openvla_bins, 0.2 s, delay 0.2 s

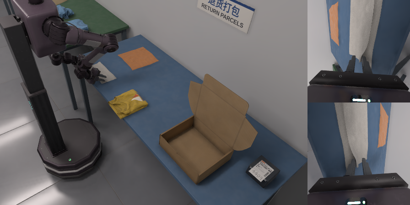R -371 -179 1903, 61 10 78, 50 -82 -28, 20. L -497 -296 2015, 61 11 78, -50 82 28, 19. Base. Camera 2042, 4 -71 -70

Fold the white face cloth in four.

122 125 116 125 125 131 46 120 123 117 123 124 132 45 128 128 128
